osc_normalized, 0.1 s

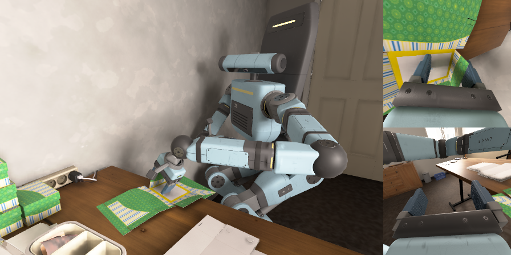R 331 344 110, -34 93 13, 94 34 0, 94. L 611 435 34, 41 -34 -84, 46 -72 52, 63. Camera 646 1166 438, -19 -94 -27, -98 20 -1

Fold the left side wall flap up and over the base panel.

[0.000, 0.000, 0.000, 0.000, 0.000, 0.000, -1.00, -0.009, 0.014, -0.015, 0.039, -0.007, 0.017, -0.02]
